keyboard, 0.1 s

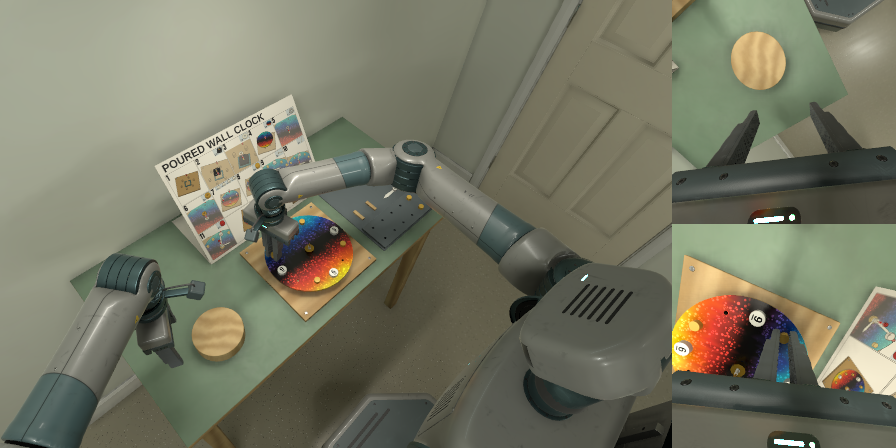R -89 936 568, 0 100 0, -86 0 51, 14. L -261 825 289, 0 100 0, 36 0 -93, 80. Base. Camera 980, 7 81 58, 100 -8 0

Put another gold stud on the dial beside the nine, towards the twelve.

R> x8
